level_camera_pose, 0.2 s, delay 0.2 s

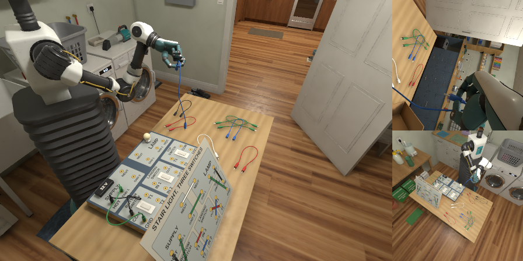R -65 430 876, 40 52 -76, 88 2 48, 0, tips 18 36 106, 19 57 107, 7 45 62, -10 43 55, -22 42 50. Base. Camera 830, 2 67 74, 100 -3 0
R484608469540552424588502548000t500500500i500500500m500500500r500500500l500500500 B500500500

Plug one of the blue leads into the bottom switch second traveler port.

R479608463538547421589504545000t501510495i502490495m500500501l501500500
